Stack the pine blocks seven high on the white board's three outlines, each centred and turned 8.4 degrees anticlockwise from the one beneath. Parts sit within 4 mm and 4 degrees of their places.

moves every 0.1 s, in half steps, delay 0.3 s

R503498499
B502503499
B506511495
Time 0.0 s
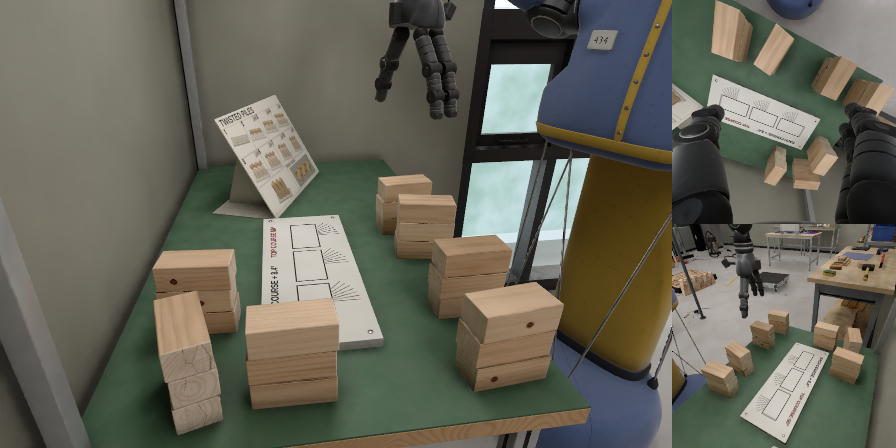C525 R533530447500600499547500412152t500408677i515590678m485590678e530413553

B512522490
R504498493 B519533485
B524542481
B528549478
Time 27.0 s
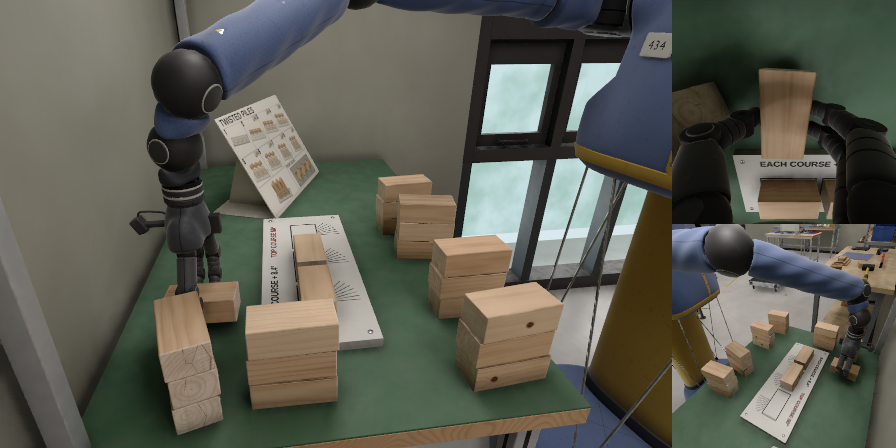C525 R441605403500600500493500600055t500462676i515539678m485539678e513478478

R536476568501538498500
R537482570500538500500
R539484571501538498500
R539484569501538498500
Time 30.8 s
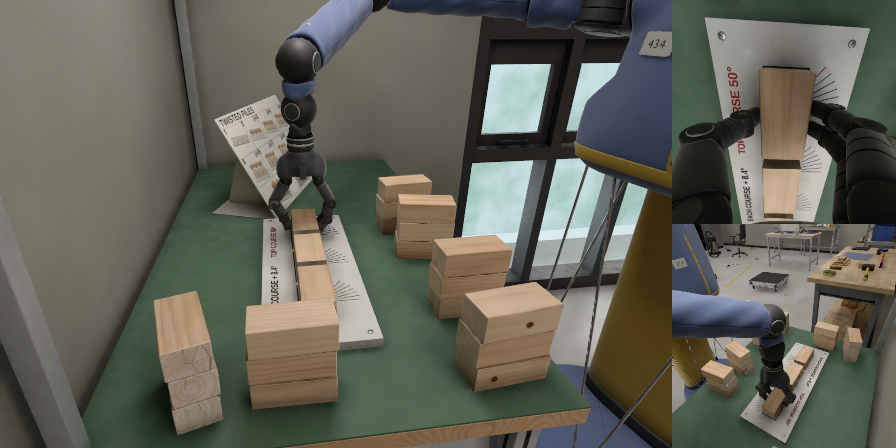C525 R480607481500600500599500513055t500462676i515539678m485539678e526477569

Rt500499500i500501500m500501500
Rt500498500i500502500m500502500
Rt500497500i500503500m500503500
Rt500496500i500504500m500504500
Rt500488500i500511500m500511500
Rt500488500i500512500m500511500
hold
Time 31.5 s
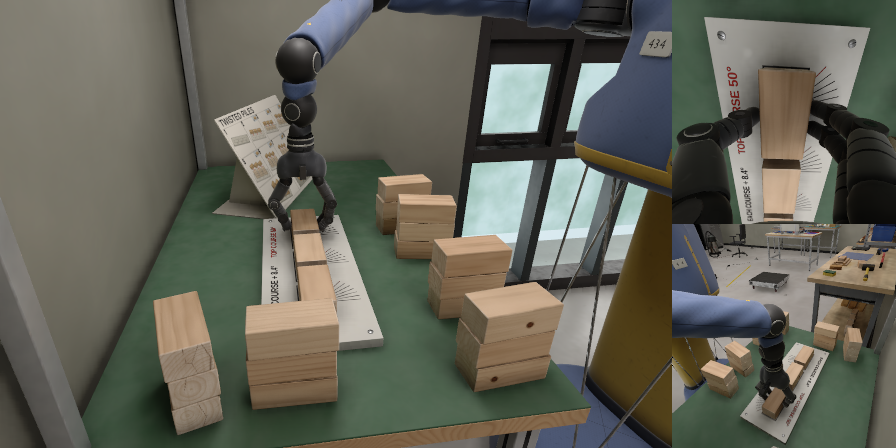C525 R480606481500600500599500513061t500458677i515541678m485542678e526477569

R503490499i500504500
R503472499502500501500
R509452499502496501500
R520438496502490501500e508468509
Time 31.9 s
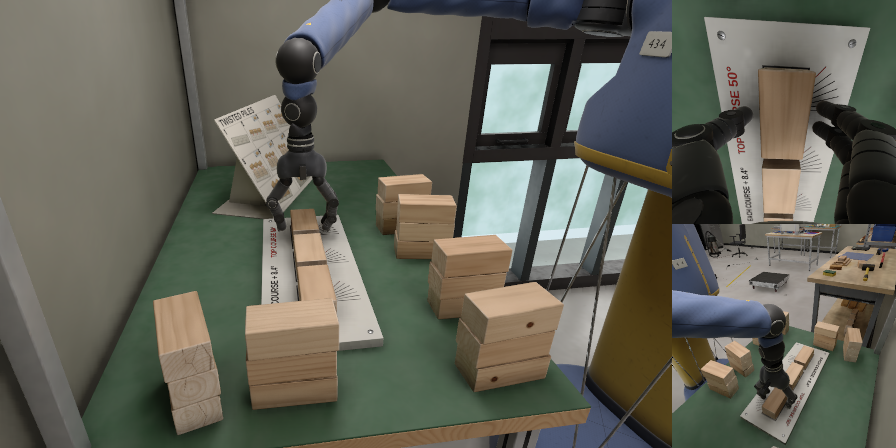C525 R480606481500600499599500513084t500446677i515553678m485552678e526477569

R533436494500482500500e511466512
R549444490500474500500e512470514
R560452487501466498500
R567458485501462498500
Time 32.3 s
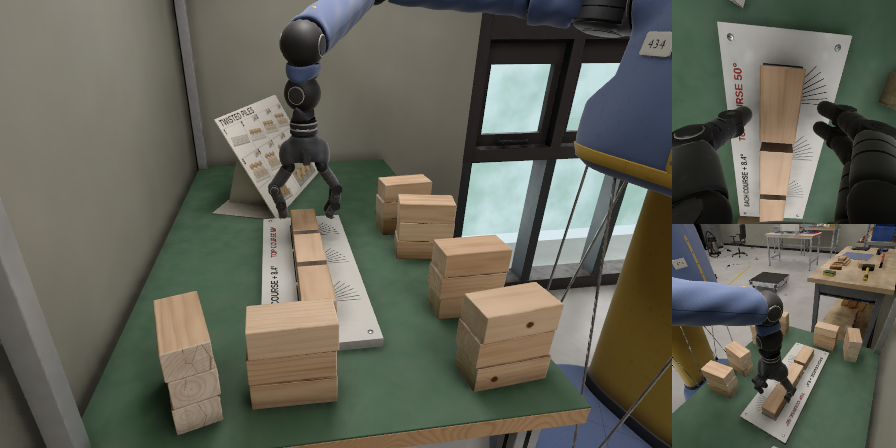C525 R483596480499600500598501518085t500446677i515553678m485553678e527473570

R568462483501462498500
R567464485501462498500
R567464485501462498500
R569464486501462498500e507480504
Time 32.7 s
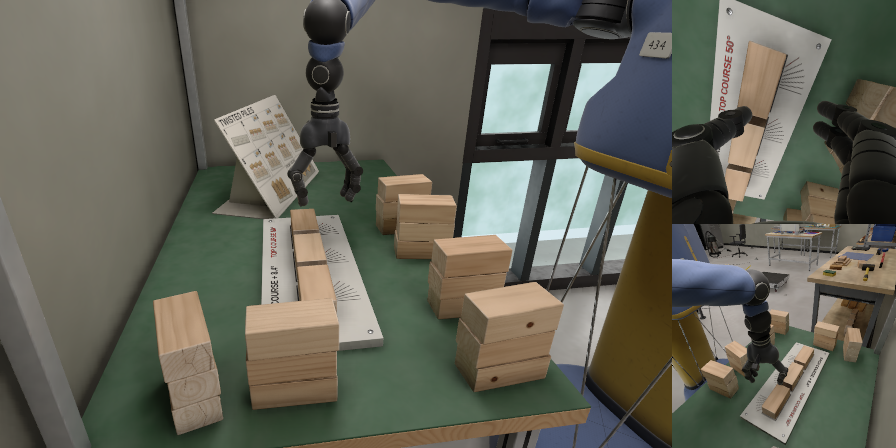C525 R495587478499600500591501541085t500446677i515553678m485553678e530467573

R567466485501462498500e506468500
R567468485501462498500e508454496
R567470485500462500500e508454494
R567474485500462500500e506470495
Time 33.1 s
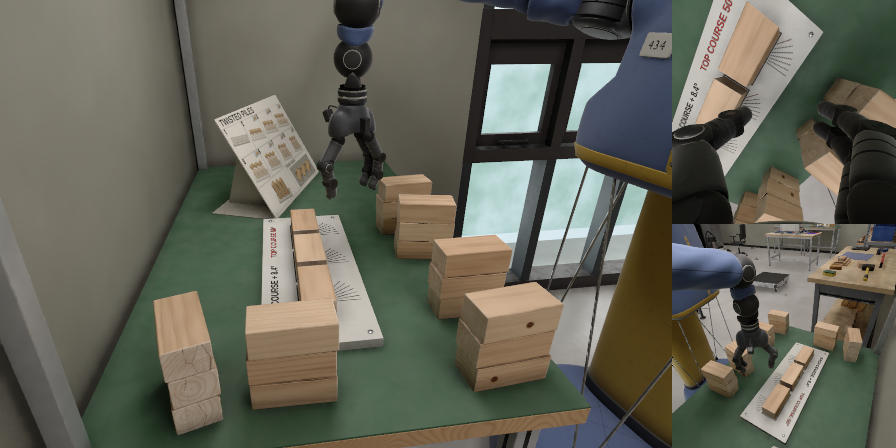C525 R510580475499600500576501565085t500446677i515553678m485553678e531462575

R567478485501464498500e503484499
R567482487501464498500e501492496
R567484487501462498500e500492494
R567486485501462498500e497492491
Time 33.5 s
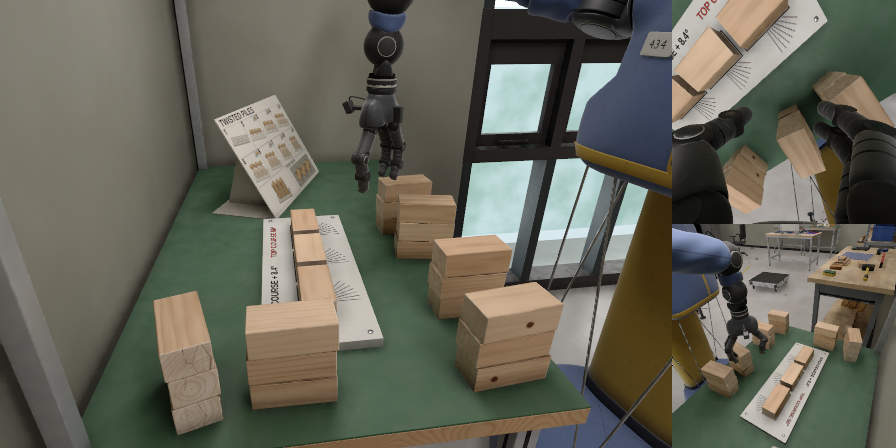C525 R524575472498600500555501584085t500446677i515553678m485553678e532453573

R565490485501464498500e495492490
R560494487499466497500e497494489
R554498489499470497500e497500495
R542506492501478498500
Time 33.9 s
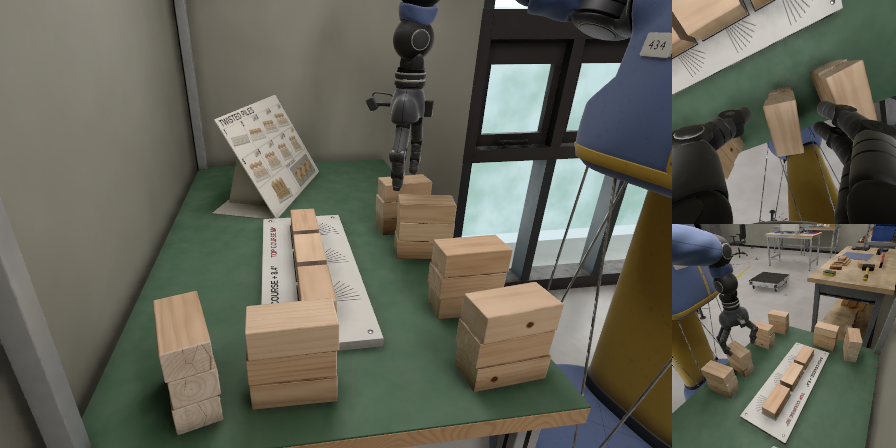C525 R537572469499600500529500596085t500446677i515553678m485553678e532450570

R530514492501484498500
R519514493500490500500
R511510497
R506504500500498500500
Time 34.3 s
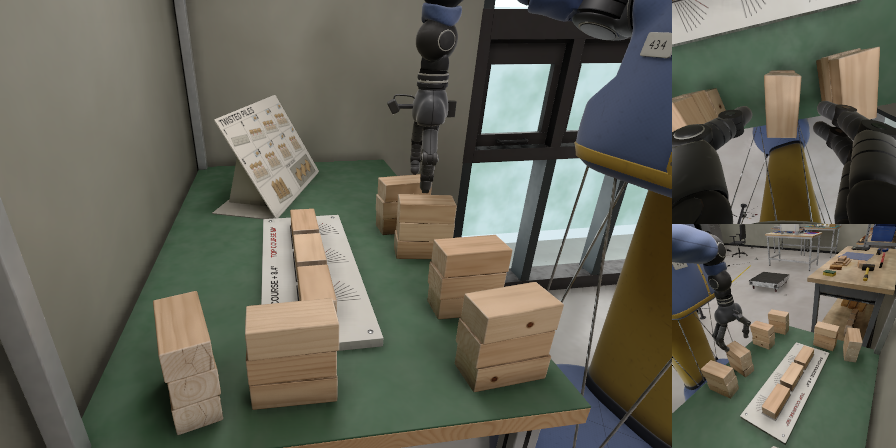C525 R547573467499600500510500599085t500446677i515553678m485553678e530449566

hold
hold
R503510497500502500500t500502500i500498500m500498500
R506524495t500505500i500495500m500495500
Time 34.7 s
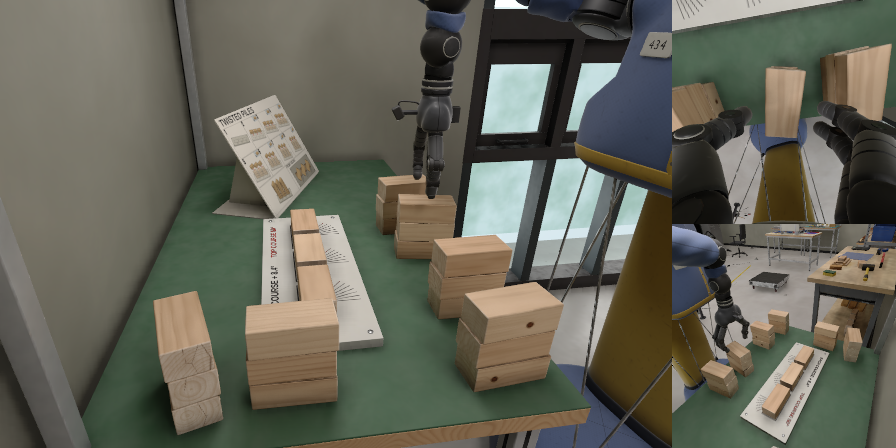C525 R549575467499600500506500600085t500446677i515553678m485553678e529450564

R506534495501502498500
R503538497t500505500i500495500m500495500
R503536497t500505500i500495500m500495500e492524500
R504532499t500505500i500495500m500495500
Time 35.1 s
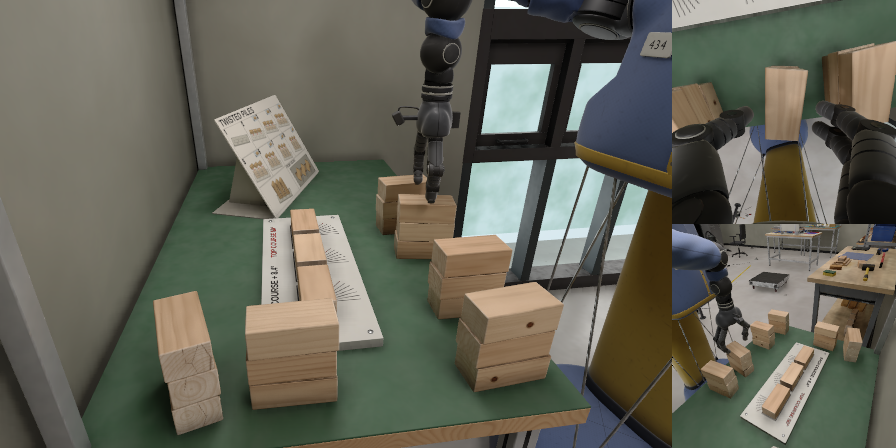C525 R549579467500600500507500600079t500449677i515550678m485550678e528452563

R503522499t500505500i500495500m500495500
R503514499t500505500i500495500m500495500
R503506499t500505500i500495500m500495500
R503502499t500505500i500495500m500495500
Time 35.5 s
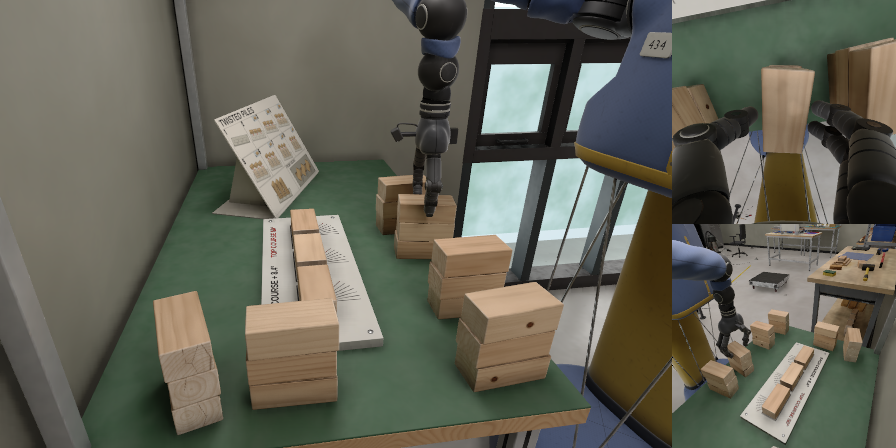C525 R549587466501600500508500600068t500454677i515545678m485544678e525457561

Rt500505500i500495500m500495500
Rt500501500i500499500m500499500
Rt500506499i500496499m500495499
Rt500511497i500491498m500491498
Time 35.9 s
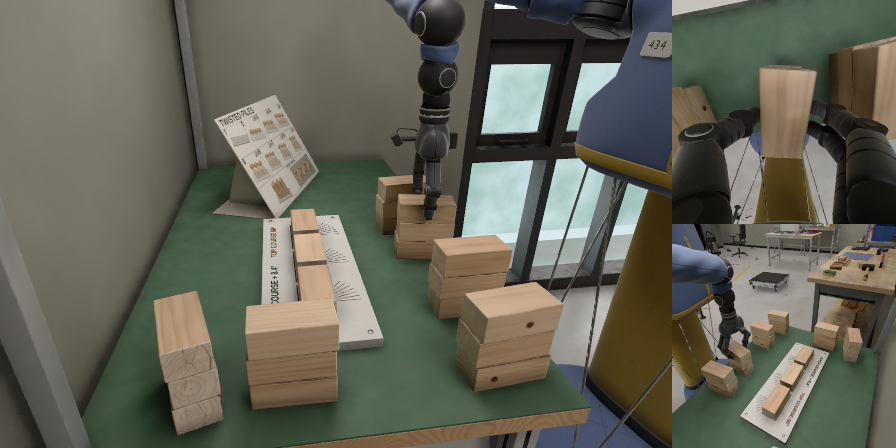C525 R549588466501600500508500600057t500460677i515540678m485540678e525459561

Rt500515496i500488497m500488497
R503498499i500489498m500489498
R501488498i500488498m500488498
R499474496499502502500t500514497
R490464486499508502500
R478462476499514502500
R464470462502522501500
R448484451502530501500e487488460
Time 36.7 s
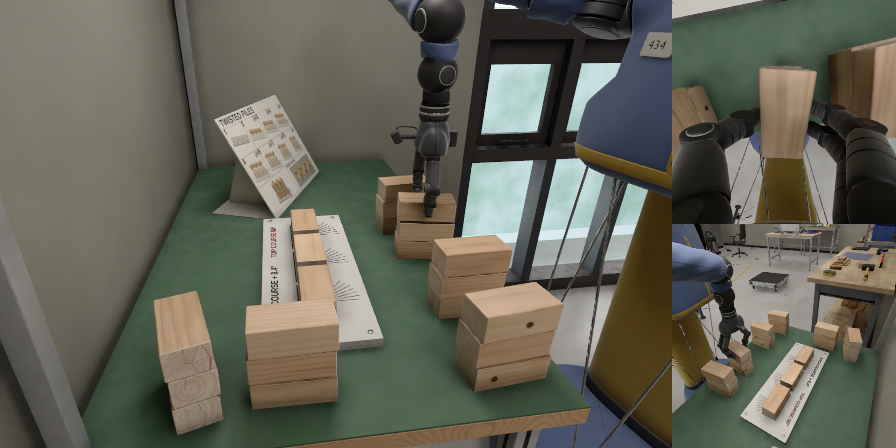C525 R549587466500600500508500600055t500462676i515539678m485539678e525458561

R442494442500536500500e485494460
R439496441500538500500e484502457
R441498442499536502500e484506457
R441498442499536502500e484508457
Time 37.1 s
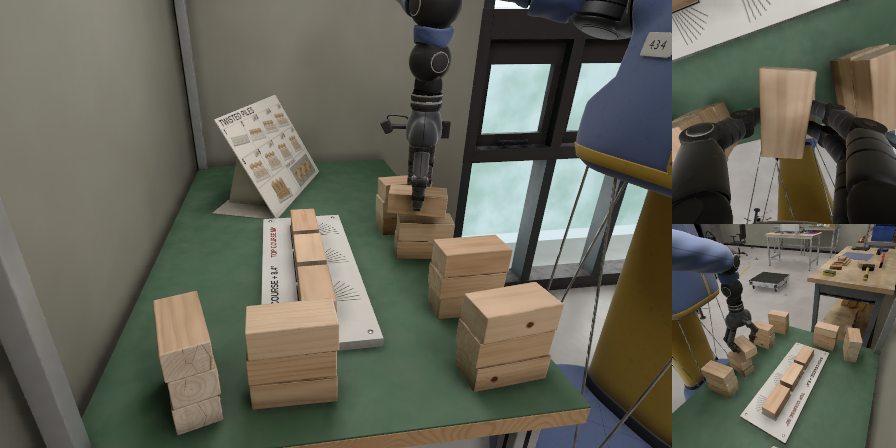C525 R543581460500600500521500598055t500462676i515539678m485539678e524454555

R441500442499536502500e484510457
R441500442499536502500e484508455
R441500442499536502500
R441498442499536502500
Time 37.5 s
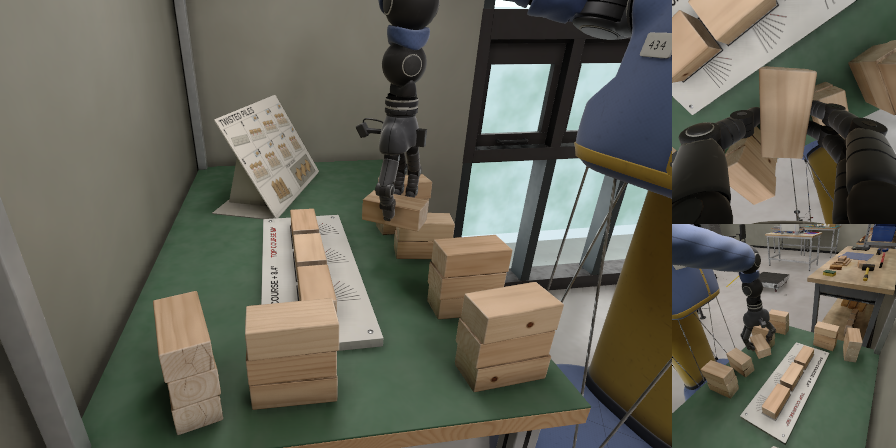C525 R528581447500600500549500587055t500462676i515539678m485539678e520454545

R441500442499536502500
R441500442499536502500
R441498442499536502500e489510442
R441498442501536503500
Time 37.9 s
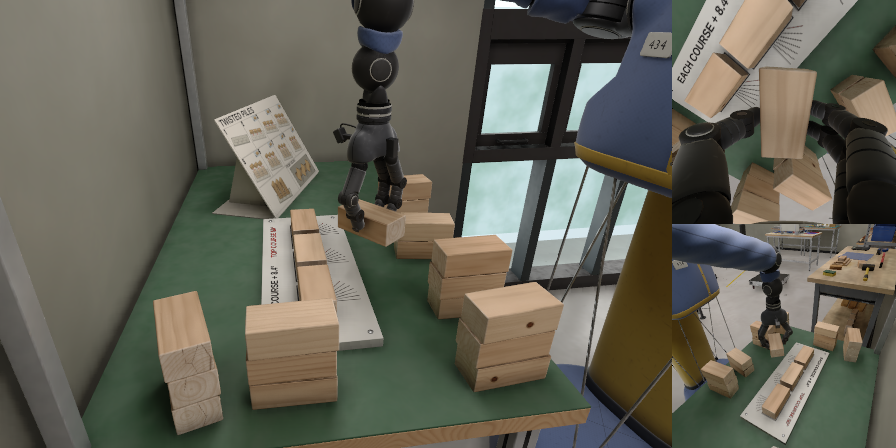C525 R515582434500600500571499571055t500462676i515539678m485539678e517456534

R444500445499534502500
R449506449499532502500
R456508459499526504500
R472514470499518504500
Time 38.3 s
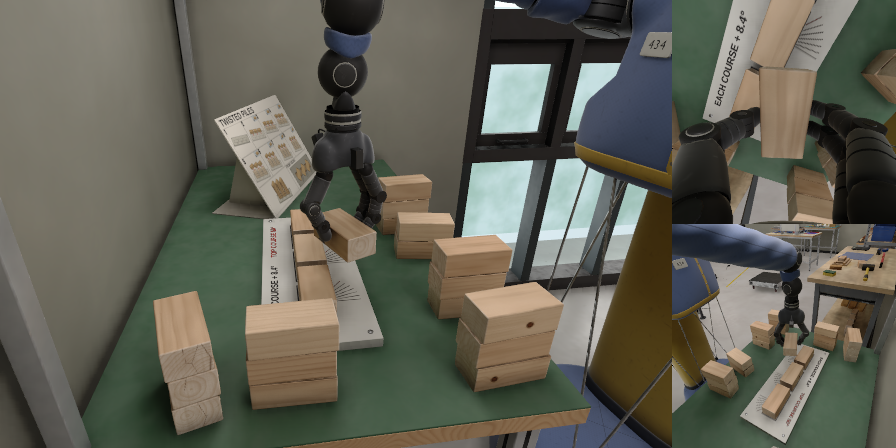C525 R503582424501600500585499552055t500462676i515539678m485539678e514458522

R484516483499512502500
R493516489
R497510495499502502500
R501502498
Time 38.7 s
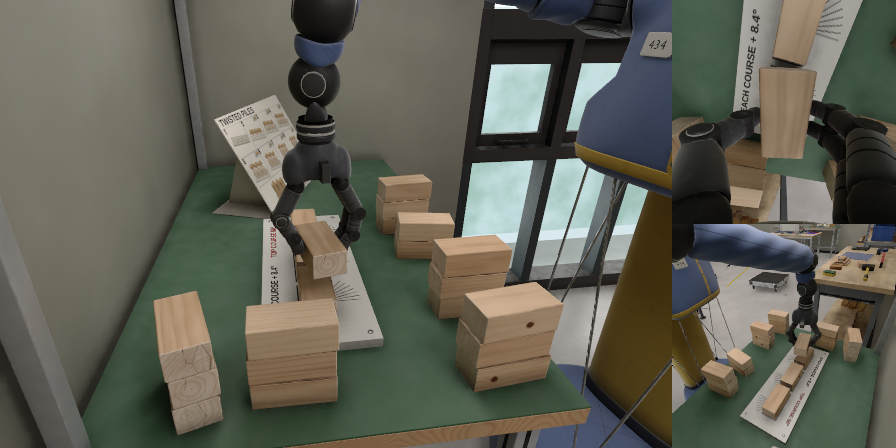C525 R491585414500600500595500532055t500462676i515539678m485539678e512462513

hold
hold
R503508497500502500500
R503520497
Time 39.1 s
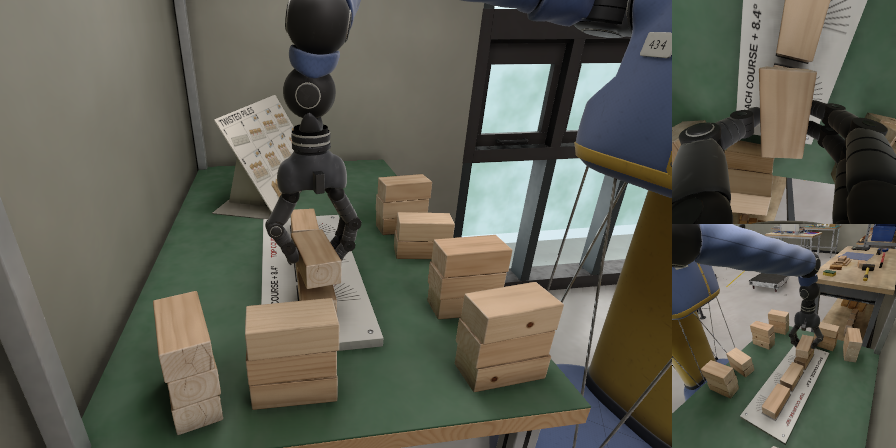C525 R490588412500600500596500529055t500462676i515539678m485539678e512464511

R503530499
R501528498e497516489
R503520499
R503508499
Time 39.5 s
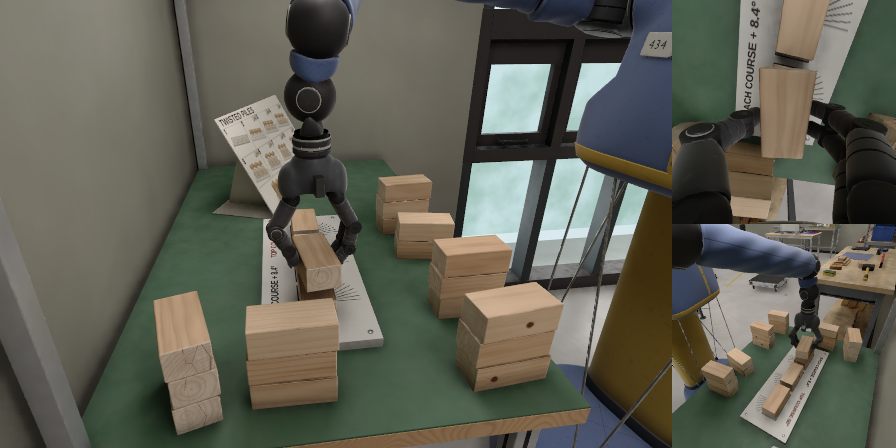C525 R490590412500600500596500528055t500462676i515539678m485539678e512466511

hold
hold
Rt500507499i500494499m500494499
R503498499t500501500i500500501m500500501
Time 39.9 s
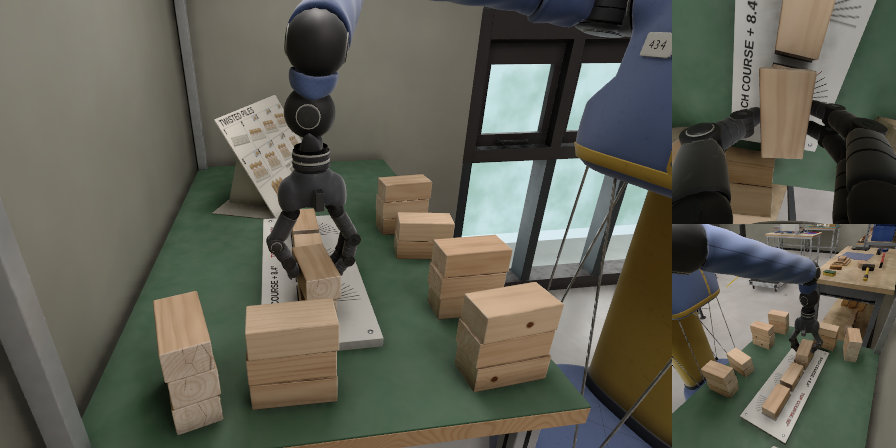C525 R490595412500600500596500528055t500462676i515539678m485539678e511468510

Rt500499500i500502500m500502500
Rt500497500i500503500m500503500
Rt500496500i500503500m500503500
Rt500491500i500507500m500507500
Rt500487500i500512500m500512500
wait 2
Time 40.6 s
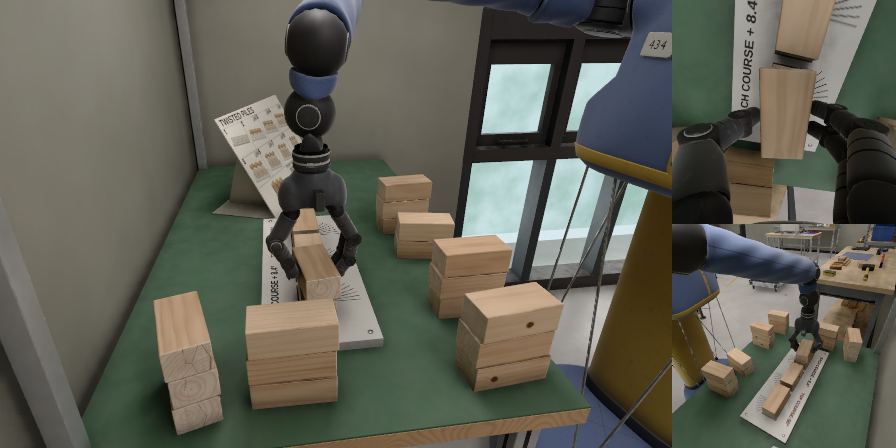C525 R490595412500600500596500528061t500458677i515542678m485542678e511468510

R504476499
R506456502
R514440510502494501500
R523438520502486501500
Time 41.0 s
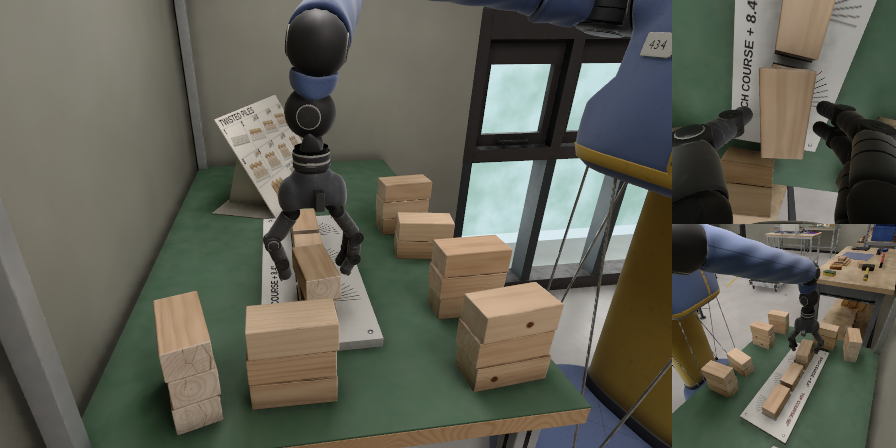C525 R490595412500600500596500528084t500446677i515553678m485553678e511468510

R540448533500476500500
R556466549501468498500
R564482557501464498500e511478558
R567492561501462498500
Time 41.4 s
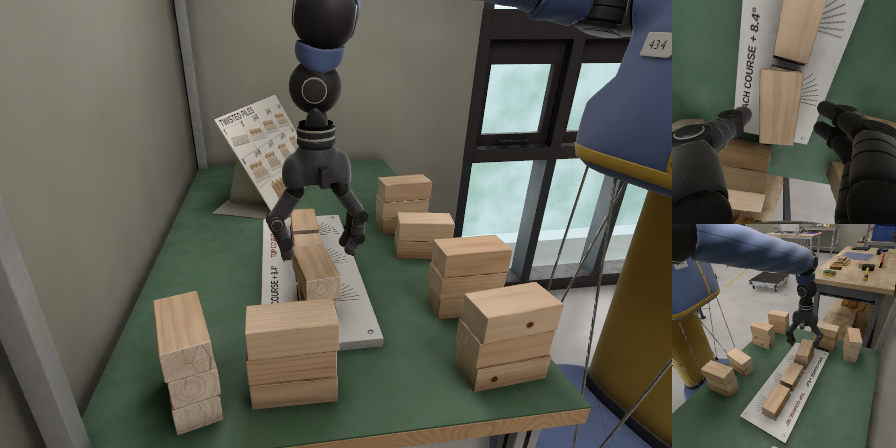C525 R492585414499600500595501533086t500445677i515553678m485553678e513462514

R568496559501462498500
R568498559501462498500
R566498558501462498500
R567500561501460498500e515492553
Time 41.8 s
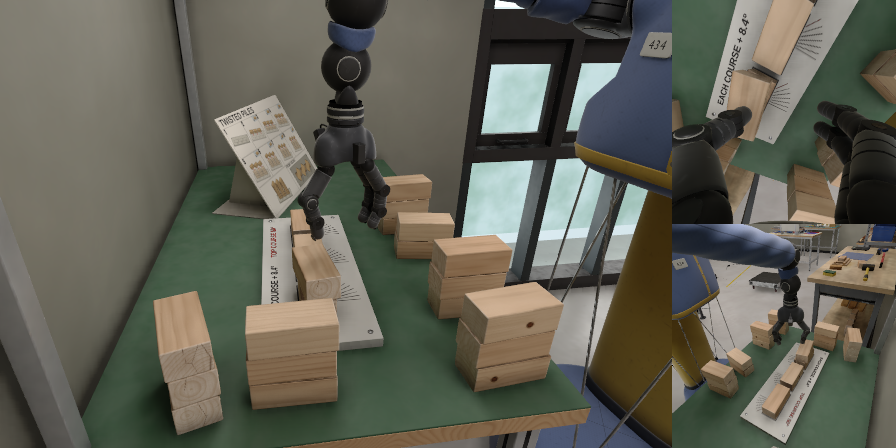C525 R505580426499600500583501555086t500445677i515553678m485553678e515456526

R567500561501460498500
R570500559501460498500
R568500559503462499500
R565500560503462499500
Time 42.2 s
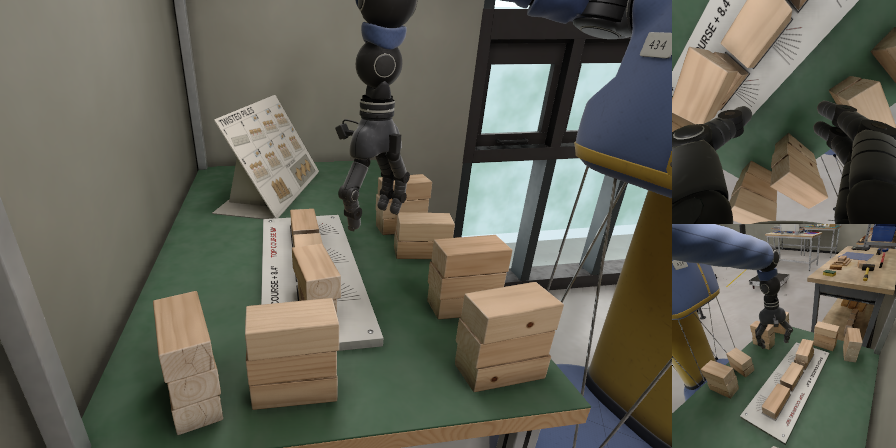C525 R519580438499600500564501577086t500445677i515553678m485553678e518455538

R568498559501462498500e520500556
R568500559501462498500e520500556
R563502555500466500500e519506552
R556506549500468500500e517510545
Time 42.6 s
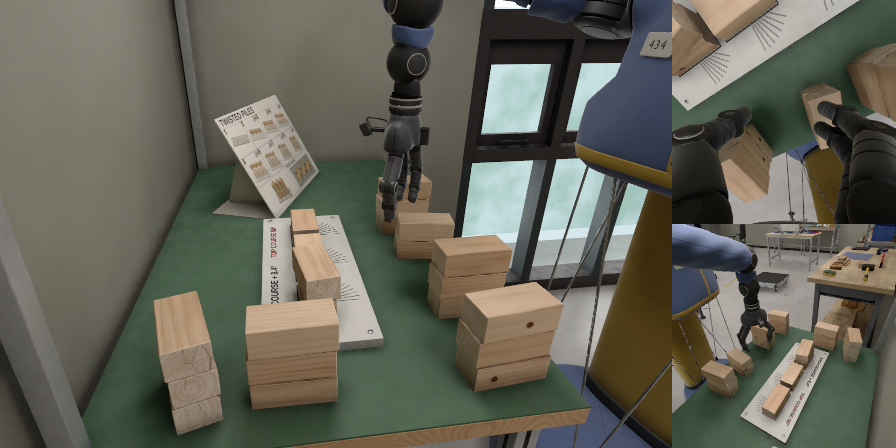C525 R533581451499600500539500592086t500445677i515553678m485553678e522454550

R543512536501476498500e512516535
R528516523503484499500
R517518512503492499500
R511516505501496498500
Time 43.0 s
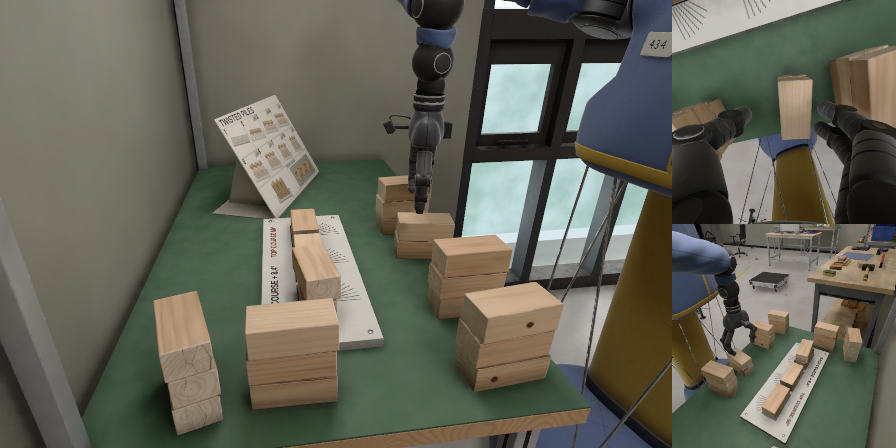C525 R546582463499600499514501599086t500445677i515553678m485553678e526454560

R506508502500498500500
hold
hold
R501510498t500504500i500496500m500496500
